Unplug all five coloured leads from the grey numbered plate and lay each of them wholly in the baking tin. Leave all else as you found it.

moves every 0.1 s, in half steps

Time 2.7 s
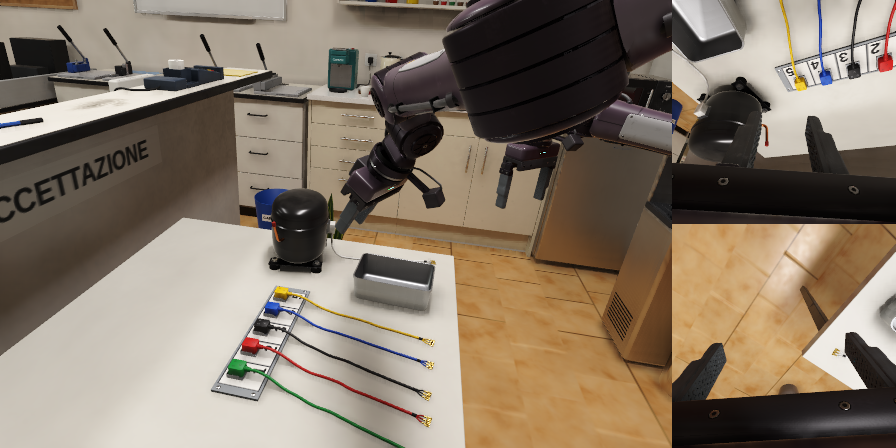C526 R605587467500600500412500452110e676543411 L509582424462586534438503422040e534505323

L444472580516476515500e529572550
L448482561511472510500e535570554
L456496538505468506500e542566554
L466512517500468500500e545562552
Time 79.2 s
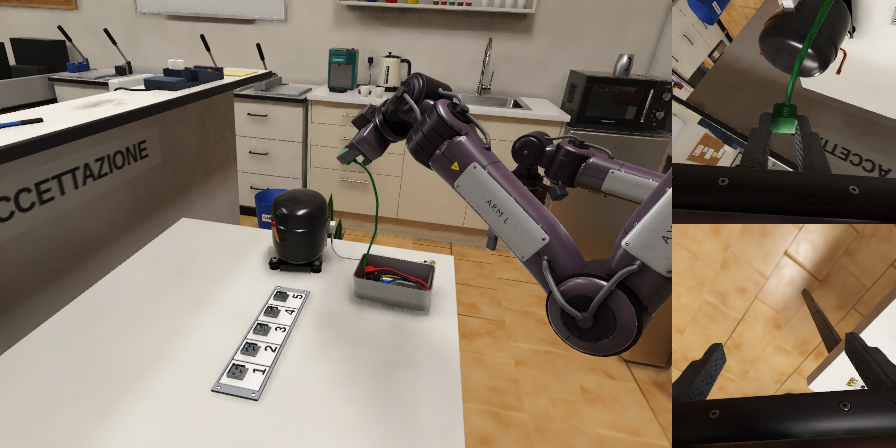C526 R605612467500600500412500452110e676568411 L508561449451559564452543423021e579571348

L519576494490494493500
L522580495487490491500
L523582496486488489500
L524580500487486491500
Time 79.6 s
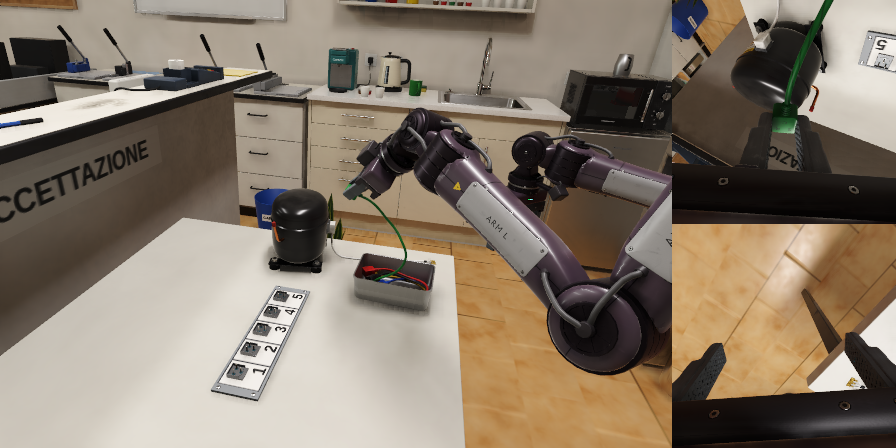C526 R605612467500600500412500452110e676568411 L512579448452568555461539417021e576570340

L524578505487484491500
L522574505487482491500
L521570508487478491500
L522566505490476492500
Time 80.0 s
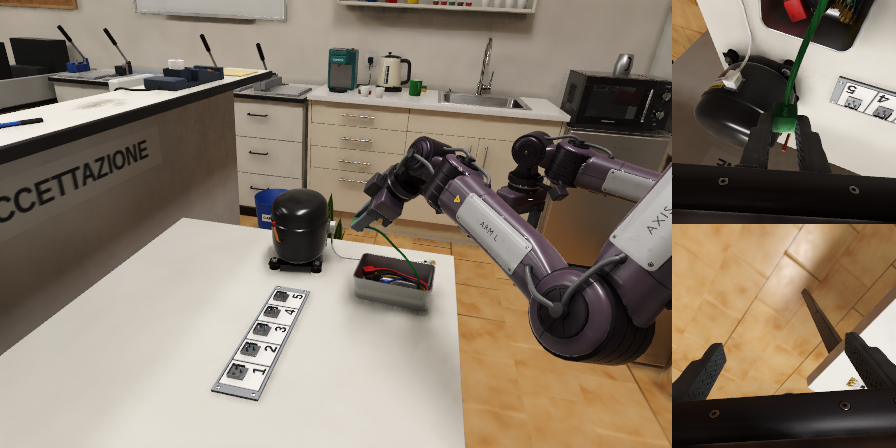C526 R605612467500600500412500452110e676568411 L516597449450577540476533408021e570568341

L524558505495474494500
L527552501498470495500
L527548501500468496500
L526546499502470495500
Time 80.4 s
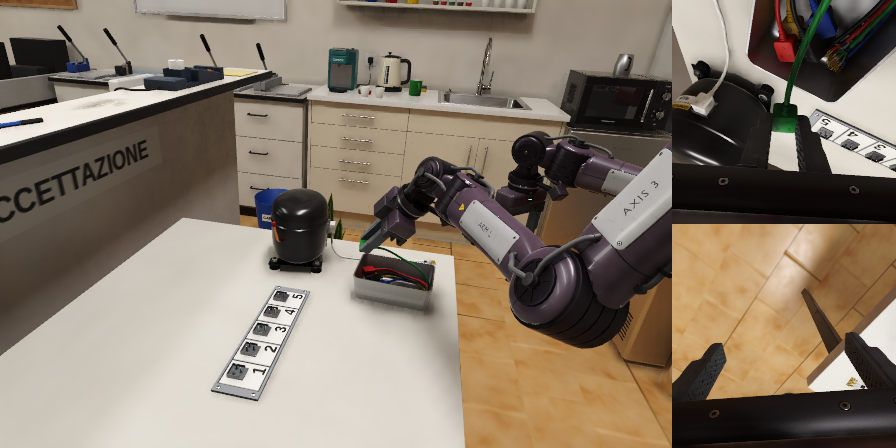C526 R605612467500600500412500452110e676568411 L521609450446580527499531405021e567566347

L526542495504474494500
L526540490504476494500
L527538488505480496500
L525536487505482496500e510504508
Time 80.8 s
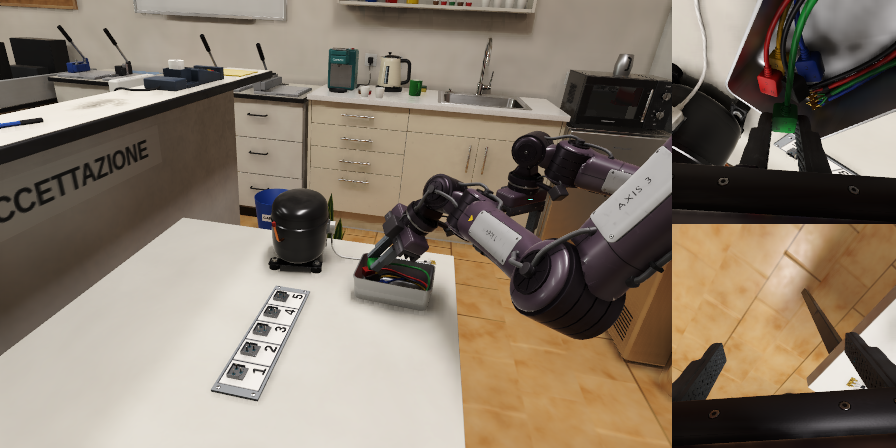C526 R605612467500600500412500452110e676568411 L526619449446582519518534408021e569566351

L523536487505482496500e512504508
L519528489505486496500
L514520492503490497511
L510514493
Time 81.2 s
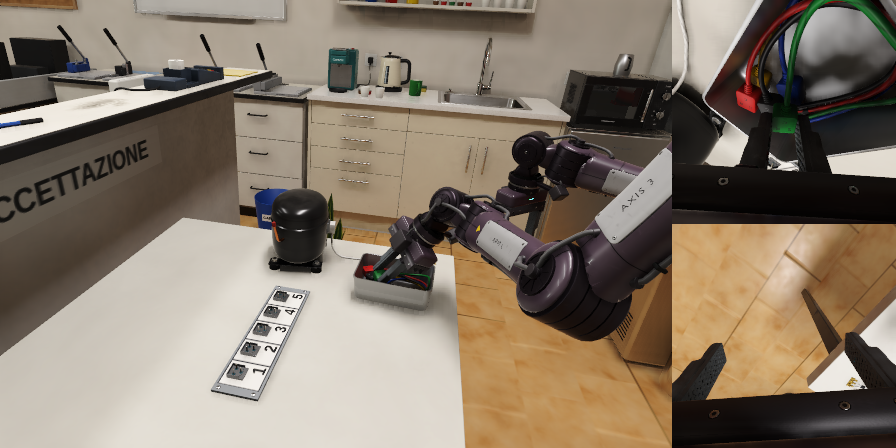C526 R605612467500600500412500452110e676568411 L530624447445582516529537412021e571567351

hold
hold
hold
hold
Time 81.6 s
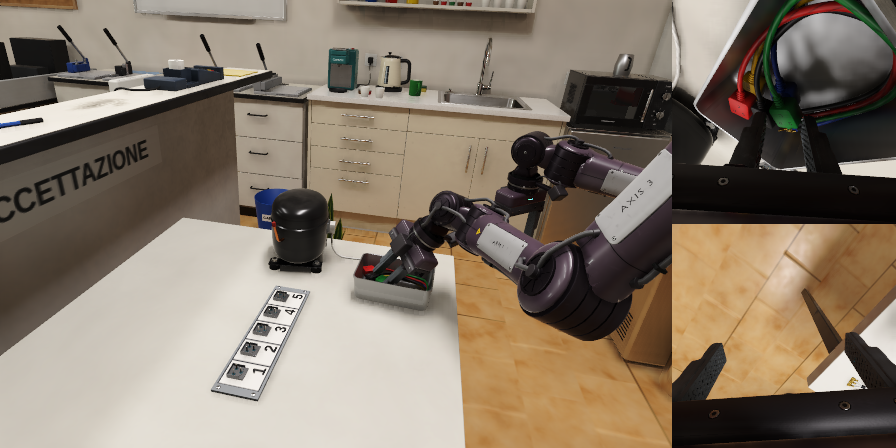C526 R605612468500600500412500452110e676568412 L530627446446583515530536411032e572567352

hold
hold
hold
hold
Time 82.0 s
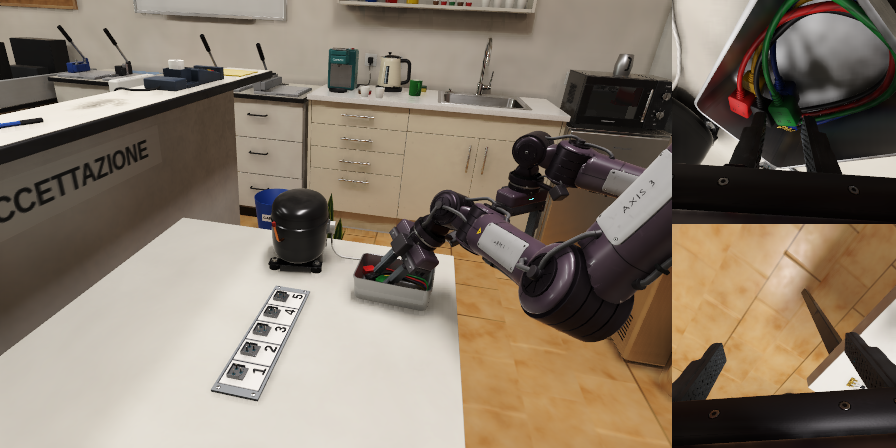C526 R605612467500600500412500452110e676568411 L530626446446583515530536411032e572567351

hold
hold
hold
hold
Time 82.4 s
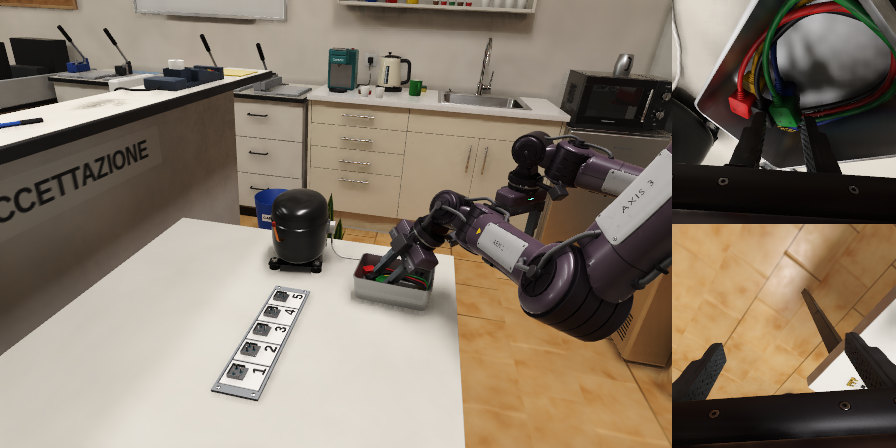C526 R605612467500600500412500452110e676568411 L530626446446583515530536411032e572567351

hold
hold
hold
hold
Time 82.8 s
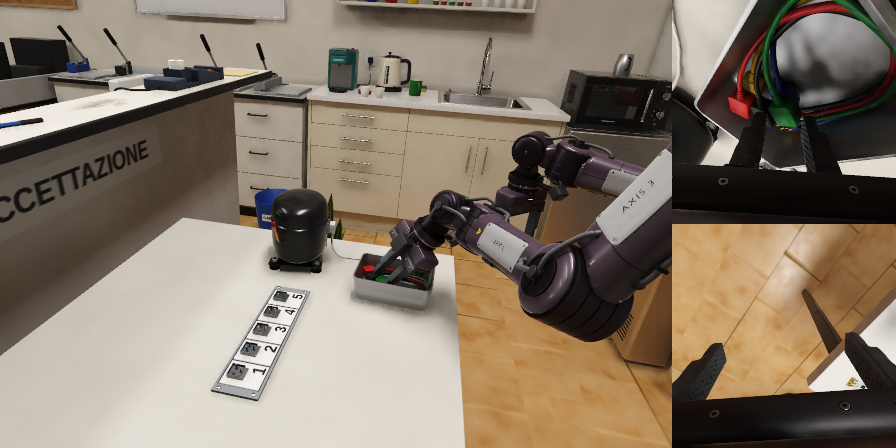C526 R605612467500600500412500452110e676568411 L530626446446583515530536411032e572567351

hold
hold
L504482498500502500500
L505462496500506500500
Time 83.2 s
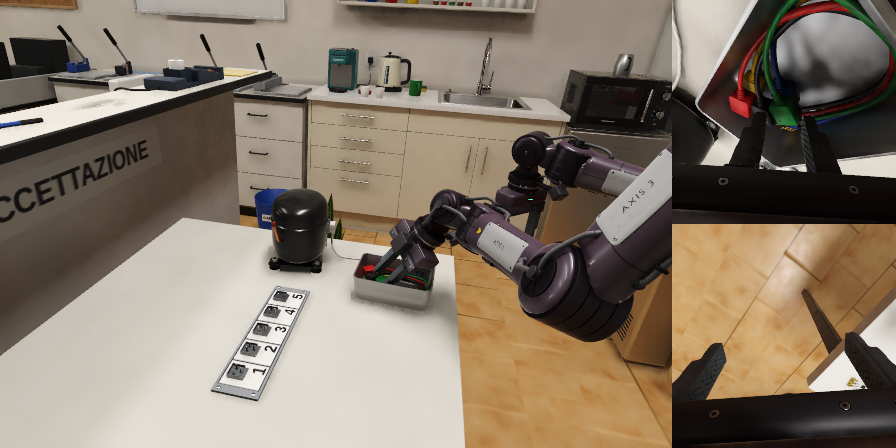C526 R605612467500600500412500452110e676568411 L531625446447583516529535411032e571567351

L509446487497514499500
L517438479496522500500
L527440468494530501500
L537448461491536500540
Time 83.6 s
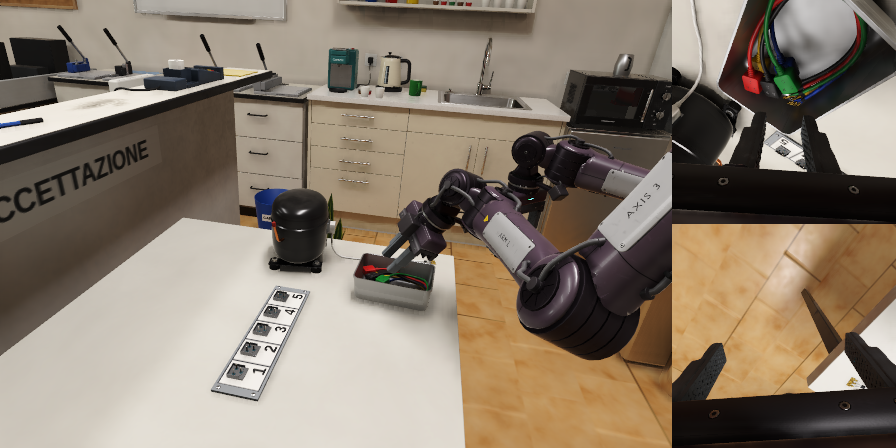C526 R605612467500600500412500452110e676568411 L534613442450584522514533407032e568567341

L544454456491538500540
L547456454494538501540
L549458454494536501540
L548460456493534499540
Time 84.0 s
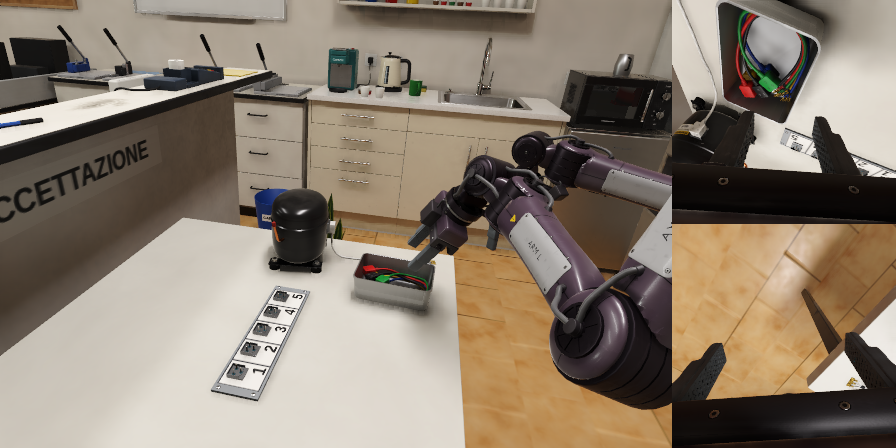C526 R605612467500600500412500452110e676568411 L544603432458585531487528405060e571567327

L539468465493528499540
L528476474496522500538
L516486486
L506496495498502501500
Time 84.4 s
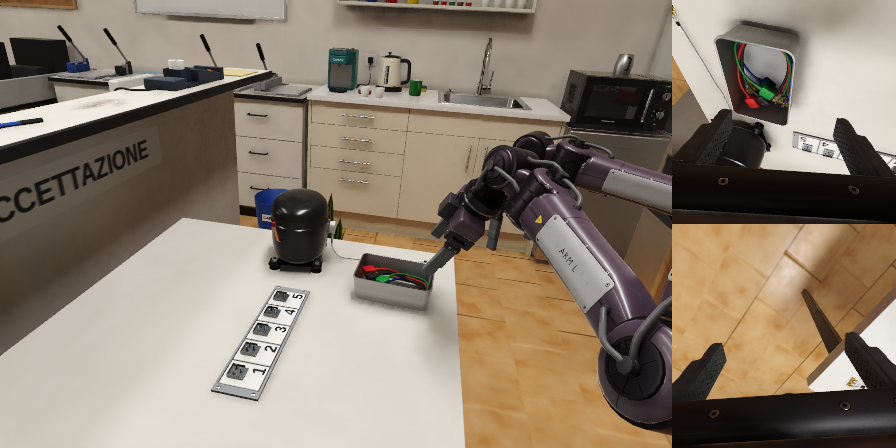C526 R605612467500600500412500452110e676568412 L550597426464587534471525408100e578568320

hold
hold
hold
hold
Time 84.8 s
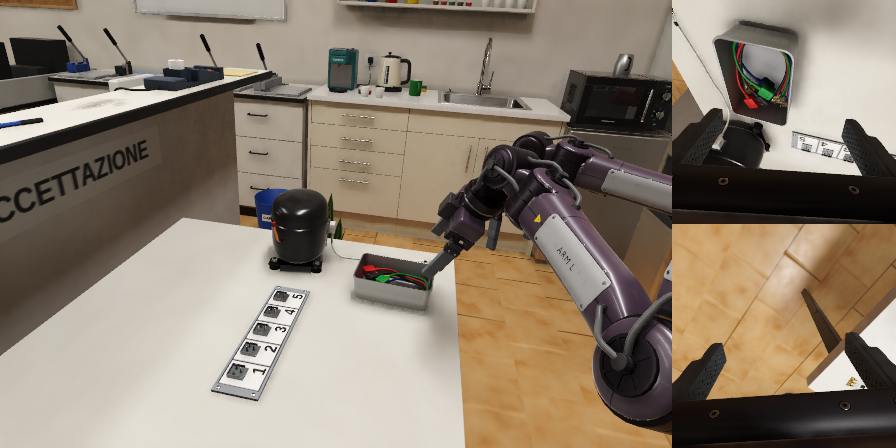C526 R605612467500600500412500452110e676568412 L550598426463587534471524407110e577568320

hold
hold
hold
hold
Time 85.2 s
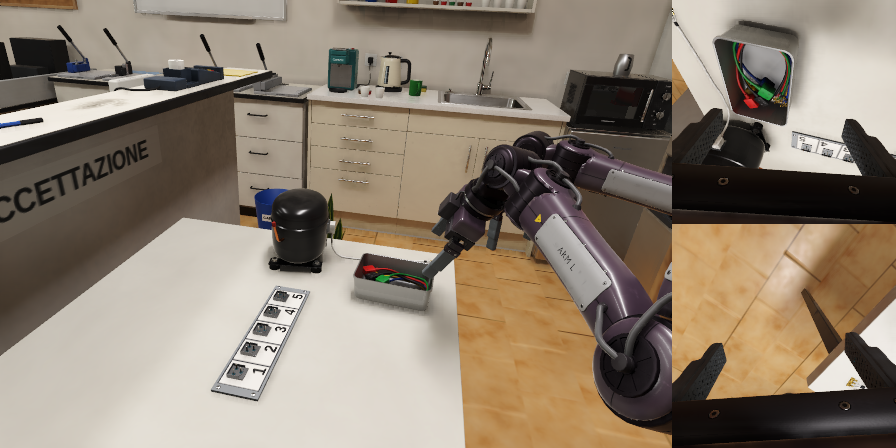C526 R605612467500600500412500452110e676568412 L550598426463587534471524407110e577568320

hold
hold
hold
hold
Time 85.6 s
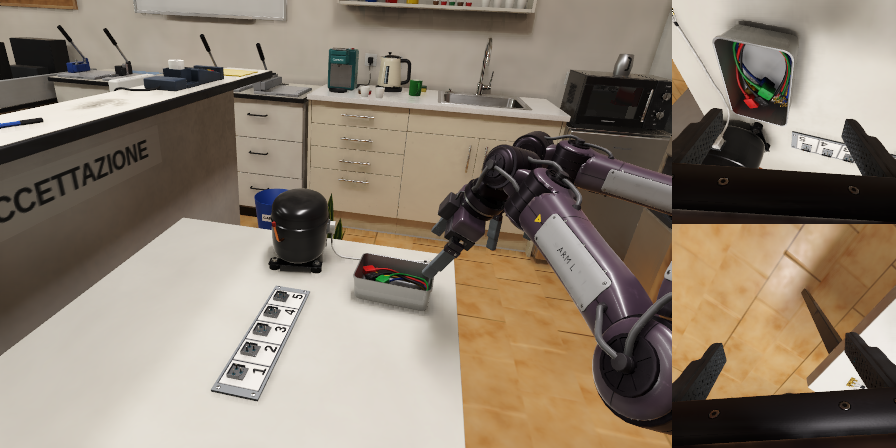C526 R605612467500600500412500452110e676568412 L550598426463587534471524407110e577568320

done
